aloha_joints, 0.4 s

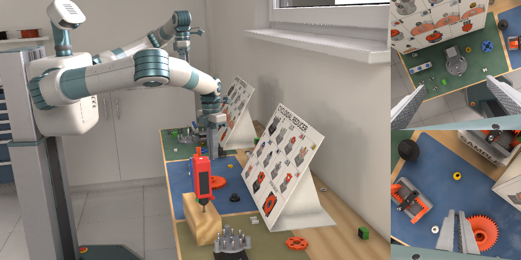R joints 104 23 -116 96 101 -69 31, 619 -102 76, 0 0 -100, 60 -80 0, 8. L joints 111 59 -83 117 112 -106 63, 485 320 311, 0 0 -100, 1 -100 0, 128. Torso joints 636. Base. Camera 716 -1596 606, -10 96 -28, 99 9 -6
[1.940, 1.023, -1.454, 2.041, 1.947, -1.854, 1.093, 1.00, 1.811, 0.410, -2.024, 1.684, 1.760, -1.201, 0.541, 0.06, 0.636, 0.000, 0.000, 0.000]

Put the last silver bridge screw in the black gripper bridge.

[1.941, 1.022, -1.453, 2.040, 1.948, -1.854, 1.094, 1.00, 1.786, 0.247, -1.988, 1.694, 1.747, -1.189, 0.629, 0.00, 0.635, 0.000, 0.000, 0.000]
